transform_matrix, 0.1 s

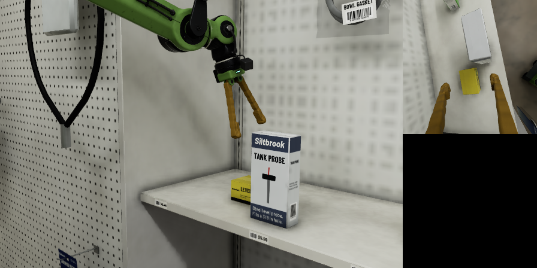R 469 -724 223, 3 -33 -94, -70 67 -25, 96. Camera -648 -596 373, 99 0 -15, 0 -100 0
matrix: -0.716 -0.698 0.025 0.469 -0.665 0.670 -0.330 -0.724 0.214 -0.253 -0.944 0.223; gripper: 0.096

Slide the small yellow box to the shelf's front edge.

matrix: -0.722 -0.666 0.188 0.486 -0.688 0.660 -0.303 -0.724 0.078 -0.348 -0.934 0.187
